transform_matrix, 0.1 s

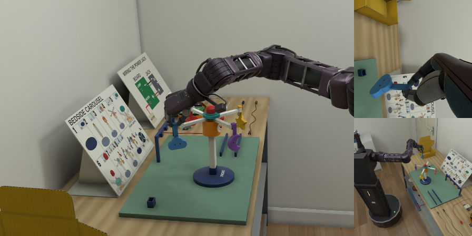R 296 -604 291, -30 -49 -82, 84 -54 2, 2, tips 13 29 104, 13 49 106, 6 37 55, -8 36 49, -18 35 44. Base. Camera 1153 226 730, -68 -65 -34, -67 74 -7
matrix: 0.447 0.844 -0.296 0.296 0.688 -0.536 -0.489 -0.604 -0.571 0.015 -0.821 0.291; gripper: 0.002; thumb: 0.013 0.029 0.104; index: 0.013 0.049 0.106; middle: 0.006 0.037 0.055; ring: -0.008 0.036 0.049; little: -0.018 0.035 0.044
base: 0.000 0.000 0.000

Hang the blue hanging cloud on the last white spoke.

matrix: 0.566 0.732 -0.379 0.284 0.595 -0.681 -0.426 -0.612 -0.570 0.015 -0.822 0.293; gripper: 0.000; thumb: 0.013 0.033 0.103; index: 0.014 0.042 0.104; ring: -0.008 0.035 0.049; little: -0.018 0.034 0.044
